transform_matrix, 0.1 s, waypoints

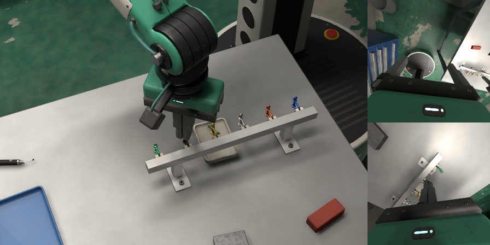R 388 -560 79, 0 -1 -100, -71 -70 0, 0. L 574 -73 321, 0 0 -100, 0 -100 0, 110. Camera 883 -813 887, -51 26 -82, 47 88 -1
right matrix: 0.699 -0.715 0.001 0.388 -0.715 -0.699 -0.007 -0.560 0.006 0.004 -1.000 0.079; gripper: 0.000
left matrix: 1.000 0.001 -0.002 0.574 0.001 -1.000 0.002 -0.073 -0.002 -0.002 -1.000 0.321; gripper: 0.110

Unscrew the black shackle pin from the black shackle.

right matrix: 0.992 -0.125 0.004 0.388 -0.125 -0.992 -0.006 -0.560 0.004 0.005 -1.000 0.079
left matrix: 1.000 0.000 -0.001 0.573 0.000 -1.000 0.001 -0.073 -0.001 -0.001 -1.000 0.321
